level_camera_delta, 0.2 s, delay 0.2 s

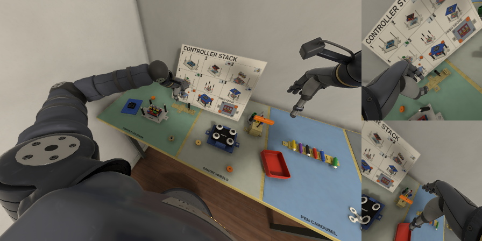R 356 268 277, 0 100 0, 45 0 89, 96, tips 15 -12 123, 21 106 124, 4 106 125, -13 107 122, -28 104 102. L -6 432 470, 1 100 1, -57 1 -82, 11, tips 15 -28 125, 15 -65 126, 6 -44 72, -10 -40 66, -22 -39 59. Head 27 53. Camera 1360, 0 80 60, 100 0 0

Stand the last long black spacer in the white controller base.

R500500500 L554521508500504501500t500500500i500500500m500500502r500500500l500500499
